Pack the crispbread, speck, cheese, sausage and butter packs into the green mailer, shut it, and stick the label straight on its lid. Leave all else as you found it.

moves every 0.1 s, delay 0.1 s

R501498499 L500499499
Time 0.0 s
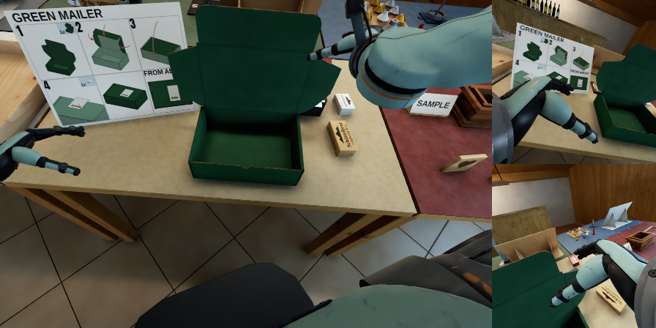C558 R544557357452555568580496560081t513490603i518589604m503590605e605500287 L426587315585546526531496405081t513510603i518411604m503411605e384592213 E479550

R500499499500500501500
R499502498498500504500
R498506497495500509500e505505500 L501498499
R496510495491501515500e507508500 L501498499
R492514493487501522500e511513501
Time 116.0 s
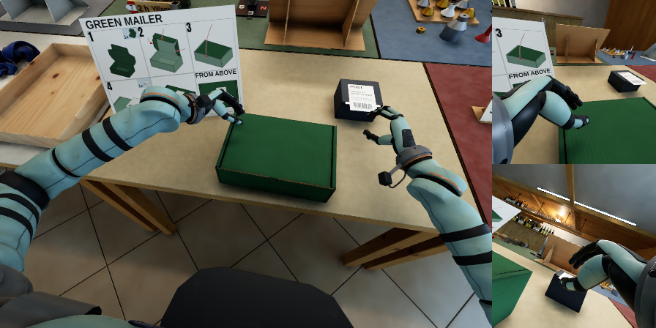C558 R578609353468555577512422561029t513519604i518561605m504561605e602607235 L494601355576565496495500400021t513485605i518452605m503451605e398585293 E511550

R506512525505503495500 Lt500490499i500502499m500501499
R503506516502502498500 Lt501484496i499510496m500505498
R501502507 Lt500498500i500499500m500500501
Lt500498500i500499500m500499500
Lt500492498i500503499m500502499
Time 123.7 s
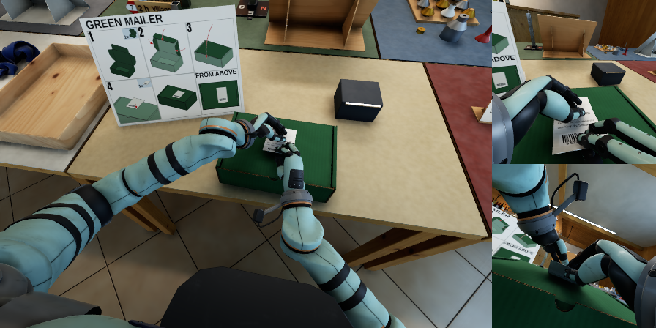C558 R518610331476545586527418551000t513534604i517542605m504543604e569622225 L521612345576565497495500400007t513470604i517451606m503451605e421601293 E511550

R500499499
Rm500494497
hold
Rt502510496i499492496m500496497
Rt501504499i500497499m500499499 L500502502
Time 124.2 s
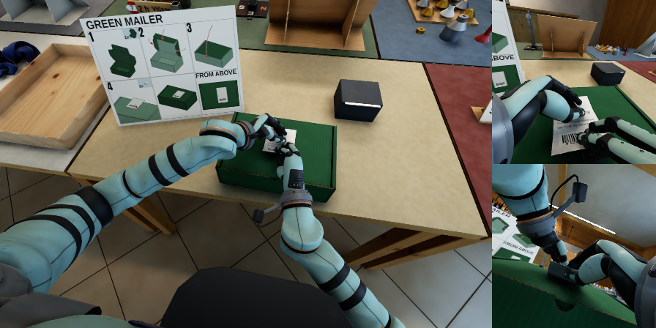C558 R518610331476546586527418551000t513534604i517542605m504543605e569622226 L521612345577564497495501400006t513470604i517451606m504452604e421601293 E511550

Rt500499500i500501500m500501500 L501502505
Rt500499500i501501500m500501500 L501501506m499497502
Rt500498500i500502500m500502500 L501500507m499494503
Rt500497500i500503500m500503500 L501500509m499492504
Rt500493500i500508500m500507500 L502500509m499491505
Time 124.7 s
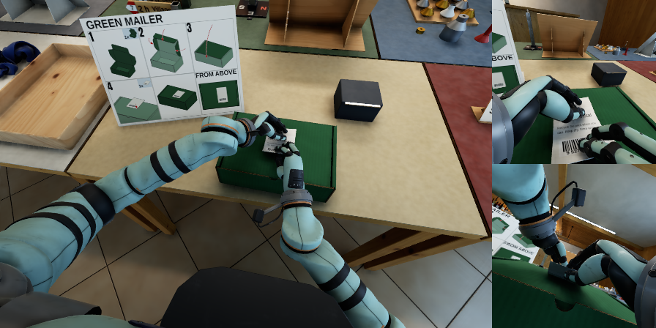C558 R518610331476545586527418551000t513532604i517544605m504545604e569622226 L522612348576564496495500400004t513470604i517451606m504456603e422600295 E511550

Rt500492500i500508500 L502500508500500500500m499490505
Rt500491501m500505501 L501500506m499489505
Rt500493501i500504501 L499500499m499489505
L498500493m499488505
Rt501497500m500501500 L497501489m499489504
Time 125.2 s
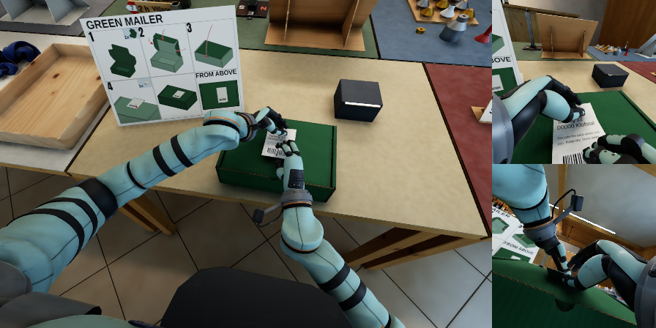C558 R518610331476545586527418551017t512523604i517552605m504552605e569622226 L522612350577564496495500400005t513470604i517451606m503453604e422599296 E511550

L497502487
Rt502500500 L498503487m499497501
L498504488m499502500
R499498496t502502500 Lm499508499
R499498494 L500504498m499511498
